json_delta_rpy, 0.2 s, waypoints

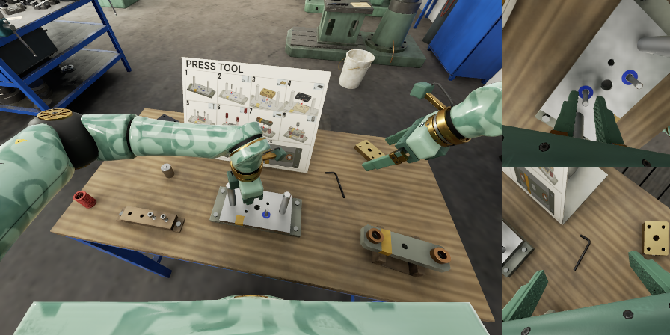R 444 -317 172, 32 31 -89, 69 -73 0, 110. L 387 9 57, 1 0 -100, -97 -25 -1, 22. Base. Head 0 54. Camera 124 0 549, 59 0 -81, 0 -100 0

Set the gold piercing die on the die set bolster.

{"right": {"position": {"x": 31.9, "y": -18.2, "z": -18.9}, "rotation": {"roll": -3.1, "pitch": 4.5, "yaw": -3.0}}, "left": {"position": {"x": 0.6, "y": 0.9, "z": 17.2}, "rotation": {"roll": 0.0, "pitch": -0.2, "yaw": 0.3}}, "base": {"forward": 0.0, "left": -0.2, "turn_left": 0.0}}
